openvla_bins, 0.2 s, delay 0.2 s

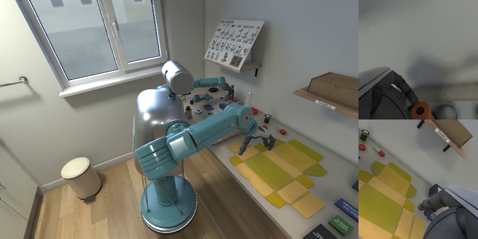R 298 118 664, 9 82 57, 97 -20 15, 96, tips 15 -12 123, 21 106 124, 4 106 125. L 480 -197 1519, 34 85 40, -52 52 -68, 16, tips 17 -25 107, 17 -68 108, 6 -44 66. Base. Camera 1541, -9 -82 -57

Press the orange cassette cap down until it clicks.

128 128 128 128 128 128 255 128 128 128 128 128 128 128 128 128 128 125 125 128 128 128 44 128 126 128 128 129 128 128 128 131 128 128 128
